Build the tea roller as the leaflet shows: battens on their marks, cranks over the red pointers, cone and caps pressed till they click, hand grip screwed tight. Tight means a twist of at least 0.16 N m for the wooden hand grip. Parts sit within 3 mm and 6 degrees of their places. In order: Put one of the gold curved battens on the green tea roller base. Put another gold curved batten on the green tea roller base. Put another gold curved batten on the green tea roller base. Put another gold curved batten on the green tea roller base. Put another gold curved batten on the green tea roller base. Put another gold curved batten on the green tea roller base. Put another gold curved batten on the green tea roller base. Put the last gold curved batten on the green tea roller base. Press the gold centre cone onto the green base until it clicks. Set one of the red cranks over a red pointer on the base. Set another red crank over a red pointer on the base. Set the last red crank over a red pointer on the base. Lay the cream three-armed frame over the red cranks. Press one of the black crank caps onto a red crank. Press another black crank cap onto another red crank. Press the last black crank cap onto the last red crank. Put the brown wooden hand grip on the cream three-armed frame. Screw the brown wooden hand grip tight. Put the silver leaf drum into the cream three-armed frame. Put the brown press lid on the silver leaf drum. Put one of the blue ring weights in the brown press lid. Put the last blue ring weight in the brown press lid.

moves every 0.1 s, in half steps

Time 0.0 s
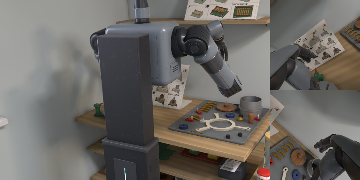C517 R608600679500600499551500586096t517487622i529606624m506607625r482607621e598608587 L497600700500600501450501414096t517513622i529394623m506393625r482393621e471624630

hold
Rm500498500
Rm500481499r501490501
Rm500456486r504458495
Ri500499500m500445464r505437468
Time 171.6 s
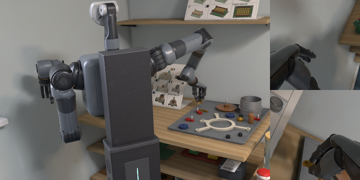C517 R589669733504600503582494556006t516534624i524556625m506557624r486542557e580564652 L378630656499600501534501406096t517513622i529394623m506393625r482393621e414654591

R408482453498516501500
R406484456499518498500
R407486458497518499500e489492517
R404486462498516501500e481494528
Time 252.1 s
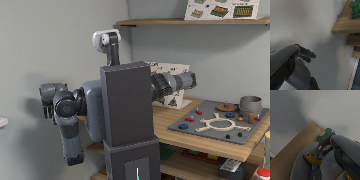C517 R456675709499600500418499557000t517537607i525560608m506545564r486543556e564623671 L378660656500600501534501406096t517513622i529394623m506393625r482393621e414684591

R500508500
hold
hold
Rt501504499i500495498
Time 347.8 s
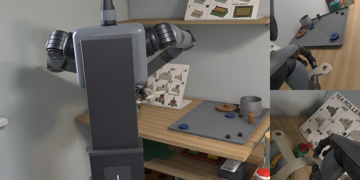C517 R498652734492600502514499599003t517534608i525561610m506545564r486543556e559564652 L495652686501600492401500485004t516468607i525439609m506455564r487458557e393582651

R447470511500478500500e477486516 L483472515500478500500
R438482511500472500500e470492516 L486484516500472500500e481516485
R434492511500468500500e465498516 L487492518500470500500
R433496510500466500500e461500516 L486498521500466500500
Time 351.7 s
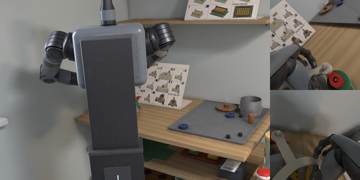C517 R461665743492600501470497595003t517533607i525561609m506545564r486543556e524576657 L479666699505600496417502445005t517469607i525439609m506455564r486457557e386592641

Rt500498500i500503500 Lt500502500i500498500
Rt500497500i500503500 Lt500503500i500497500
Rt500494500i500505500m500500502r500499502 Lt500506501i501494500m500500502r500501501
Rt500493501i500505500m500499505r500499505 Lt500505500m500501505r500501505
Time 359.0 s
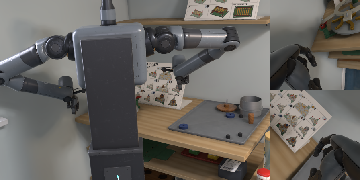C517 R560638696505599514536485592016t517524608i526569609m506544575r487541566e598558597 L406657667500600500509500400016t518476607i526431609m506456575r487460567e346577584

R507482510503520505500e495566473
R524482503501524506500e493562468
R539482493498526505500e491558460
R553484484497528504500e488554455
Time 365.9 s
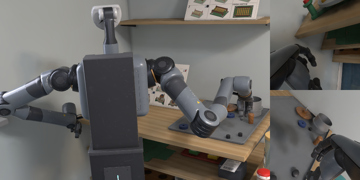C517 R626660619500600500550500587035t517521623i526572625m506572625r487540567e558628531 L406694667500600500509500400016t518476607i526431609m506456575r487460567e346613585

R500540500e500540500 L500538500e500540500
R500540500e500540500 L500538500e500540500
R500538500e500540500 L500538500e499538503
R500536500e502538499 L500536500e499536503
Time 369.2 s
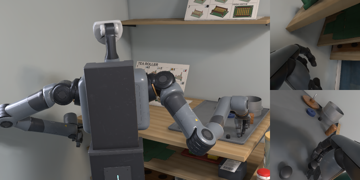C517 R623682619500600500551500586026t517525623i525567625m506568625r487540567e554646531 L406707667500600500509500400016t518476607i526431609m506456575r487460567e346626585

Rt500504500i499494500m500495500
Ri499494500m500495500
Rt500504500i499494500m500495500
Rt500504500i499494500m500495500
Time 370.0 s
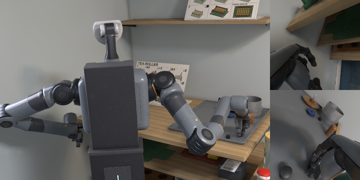C517 R623682619500600500551500586014t517528624i524558625m506559624r487540566e554646531 L406707667500600500509500400016t518476607i526431609m506456575r487460567e346626585

Rt502524492i499489496m500492495
Rt502522493i499489496m500492496r500500497
Ri499488496m500491496r500500497
Rm500490496r500500497
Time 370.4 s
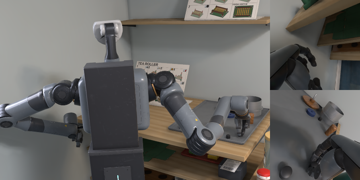C517 R623682619500600500551500586012t516531623i524558625m506559624r487540562e554646531 L406707667500600500509500400016t518476607i526431609m506456575r487460567e346626585

Rr500500497
hold
R501498502r500500497
R498488505
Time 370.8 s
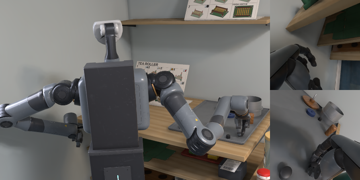C517 R623682620500600500551500586012t516530623i524557625m506559624r487540559e554646531 L406707667500600500509500400016t518476607i526431609m506456575r487460567e346626585

R494474514
R487462531r500501498
R483460545500498500500
R486476534
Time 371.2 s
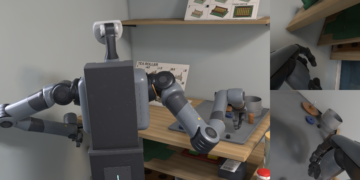C517 R620674627500600500550500586012t516530623i524557625m506559624r487541557e558645533 L406707667500600500509500400016t518476607i526431609m506456575r487460567e346626585

Rr500502499
hold
hold
hold
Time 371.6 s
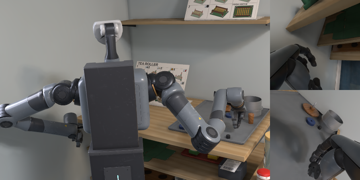C517 R620674627500600500550500586012t516530623i524557625m506559624r486543556e559645534 L406707667500600500509500400016t518476607i526431609m506456575r487460567e346626585

R483482538500498500500
R467466575500496500500
R457464592500496500500
R454470591500496500500
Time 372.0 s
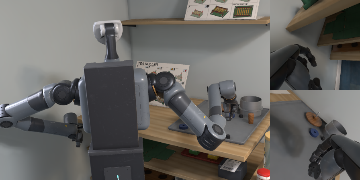C517 R613668643500600500548500588012t516530623i524557625m506559624r486543556e566646541 L406707667500600500509500400016t518476607i526431609m506456575r487460567e346626585

R453472589500496500500
R451472588500496500500
R449476589500494500500
R446478588
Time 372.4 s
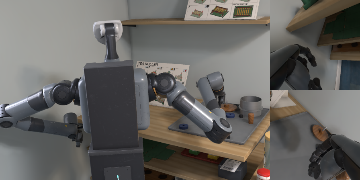C517 R602662663500600499545500589011t516530623i524557625m506559624r486543556e577647556 L406707667500600500509500400016t518476607i526431609m506456575r487460567e346626585

R445480586502496499500
R444482583502496499500
R439482583501494502500
R439482583
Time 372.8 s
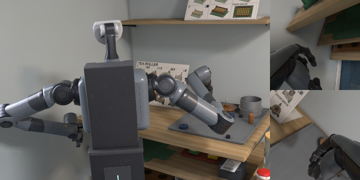C517 R589658682500600500542500591011t516530623i524557625m506559624r486543556e584645574 L406707667500600500509500400016t518476607i526431609m506456575r487460567e346626585

R436484582500496500500
R435486578500494500500
R434486577
R431486576503496501500
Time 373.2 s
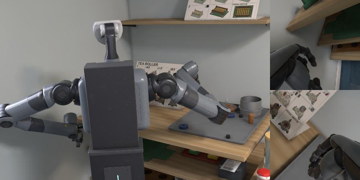C517 R574654700500600499540501592011t516530623i524557625m506559624r486543556e587642594 L406707667500600500509500400016t518476607i526431609m506456575r487460567e346626585

R428486575503494501500
R426488574
R425488572502496499500
R424488571500496500500
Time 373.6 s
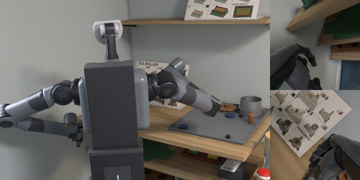C517 R558652716501600499537500593011t516530623i524557625m506559624r486543556e582640613 L406707667500600500509500400016t518476607i526431609m506456575r487460567e346626585

R421490570501496502500
R419492566503496501500
R418492564503496501500
R416492563501494502500e450482568
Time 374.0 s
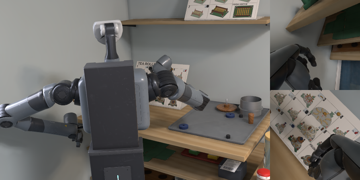C517 R540650731500600499534501594011t516530623i524557625m506559624r486543556e572638631 L406707667500600500509500400016t518476607i526431609m506456575r487460567e346626585

R415492562t504520494
R413494558502496499500
R411496555503496501500
R411498555503496501500
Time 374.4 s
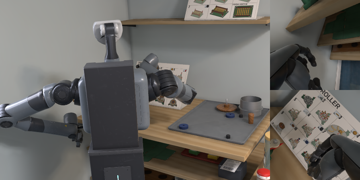C517 R520648743500600500531500595011t518531623i524557625m506559624r486543556e558634645 L406707667500600500509500400016t518476607i526431609m506456575r487460567e346626585

R410500553503496501500
R408502549501496502500
R415506541501496502500
R430510534
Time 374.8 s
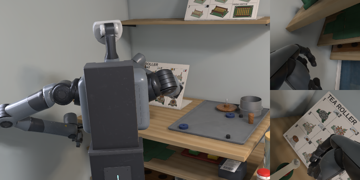C517 R501649753500600499528500596011t518531623i524557625m506559624r486543556e542628654 L406707667500600500509500400016t518476607i526431609m506456575r487460567e346626585

R449516524503498501500
R469518514t501520493m500491496
R485514506
R496506502
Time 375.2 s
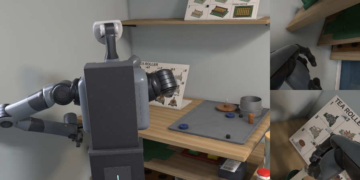C517 R495652756500600500527500596011t517531623i524557625m506559624r486543556e535627657 L406707667500600500509500400016t518476607i526431609m506456575r487460567e346626585

hold
hold
R499504498
R497508495
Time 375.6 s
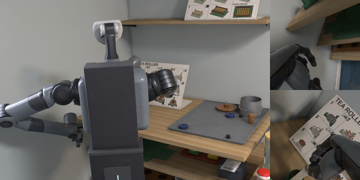C517 R495652756500600501527500596011t517531623i524557625m506559624r486543556e535627656 L406707667500600500509500400016t518476607i526431609m506456575r487460567e346626585

R495514496
R499516498
R500516500
R500516500
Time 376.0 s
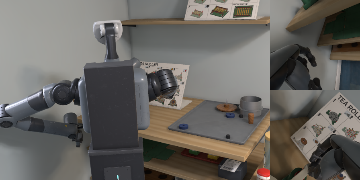C517 R495656756500600501527499596011t517531623i524557625m506559624r486543556e535629656 L406707667500600500509500400016t518476607i526431609m506456575r487460567e346626585

R500514500
R500510500
R500510500e505498502
R500510500
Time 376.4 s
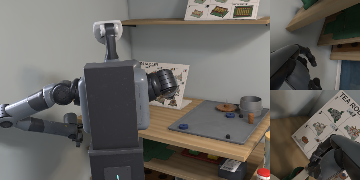C517 R495658756500600501527499596011t517531623i524557625m506559624r486543556e535629655 L406707667500600500509500400016t518476607i526431609m506456575r487460567e346626585

R502510499
R502512499
hold
hold
R500504500
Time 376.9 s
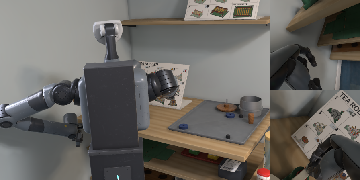C517 R495658756500600501527499596011t517531623i524557625m506559624r486543556e536629655 L406706667500600500509500400016t518476607i526431609m506456575r487460567e346626585

R500496500
R500492500
R500488500
hold
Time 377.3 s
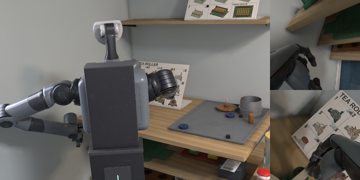C517 R495658756500600501527500596011t517531623i524557625m506559625r486543556e535629656 L406707667500600500509500400016t518476607i526431609m506456575r487460567e346626585

R501492497
hold
hold
R500504500
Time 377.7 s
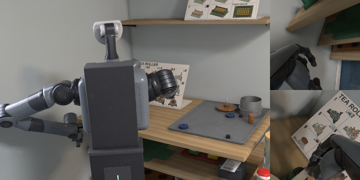C517 R495657756500600501527499596011t517531623i524557625m506559625r486543556e536629656 L406707667500600500509500400016t518476607i526431609m506456575r487460567e346626585

R500506500t501515496i499492497m500493497
R500504500t500505499i500497499m500497499
Rt500499500i500501500m500501500
Rt500499500i500501500
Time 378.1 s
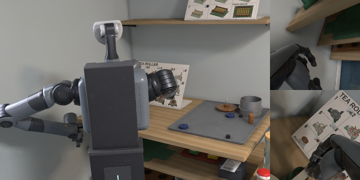C517 R495658756500600501527499596014t517529624i524558625m506560625r486543556e535629655 L406707667500600500509500400016t518476607i526431609m506456575r487460567e346626585

Rt500499500i500502500m500502500
Rt500499500i500502500m500502500
Rt500495499i501507499m500506499r500499502
Rt501490499i501514499m500511499r500499505
Rt500492500i501512500r500499505
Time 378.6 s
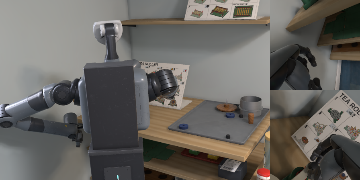C517 R495658756500600501527499596026t517524623i525566624m506567624r487542558e535629655 L406707667500600500509500400016t518476607i526431609m506456575r487460567e346626585

Rt500497500i501507500r500499505
R500498500r500499505
R502486499r500499505
R505474497
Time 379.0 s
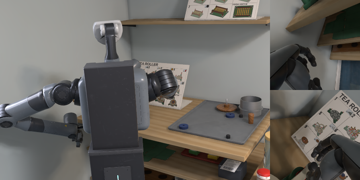C517 R495657756500600501527499596036t517520623i526573624m506573624r487541565e535629656 L406707667500600500509500400016t518476607i526431609m506456575r487460567e346626585

R525468487
R548472475498498501500
R569482463497494499500
R584488453499494498500
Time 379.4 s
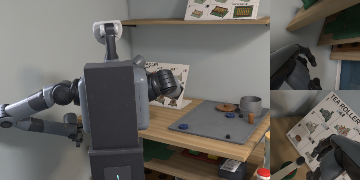C517 R504651751500600500525500597036t517521623i526573624m506573624r487541566e544631653 L406707667500600500509500400016t518476607i526431609m506456575r487460567e346626585

R588494448500494500500
R586498445498492501500
R584500441497492499500e579516444
R586502440497492499500
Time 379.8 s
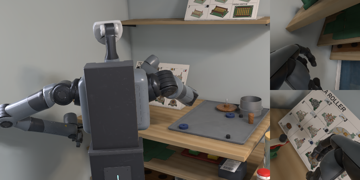C517 R523650739500600501520499598036t517521623i526573624m506573624r487541566e562636642 L406707667500600500509500400016t518476607i526431609m506456575r487460567e346626585

R583504437498492501500
R582504436498492501500
R579504435498492501500
R577506431498492501500
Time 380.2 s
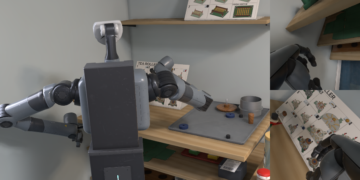C517 R541651725500600500514500599036t517521623i526573624m506573624r487541566e576639626 L406707667500600500509500400016t518476607i526431609m506456575r487460567e346626585

R575508428497492499500
R574506429499492498500
R571508428500492500500
R567508425498490501500
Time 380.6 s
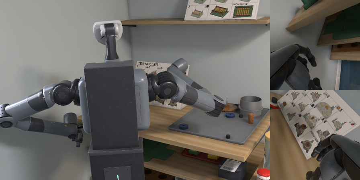C517 R558652709500600501508499600036t517521623i526573624m506573624r487541566e586639606 L406707667500600500509500400016t518476607i526431609m506456575r487460567e346626585

R566508423498490501500
R566508423498492501500
R563510421497492499500
R562512419497492499500
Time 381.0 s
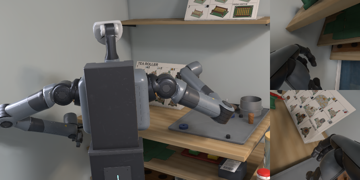C517 R572654692500600500501500600036t517521623i526573624m506573624r487541566e589639585 L406707667500600500509500400016t518476607i526431609m506456575r487460567e346626585

R561512417498492501500
R558512416500490500500
R556512415500490500500
R553514415498492501500
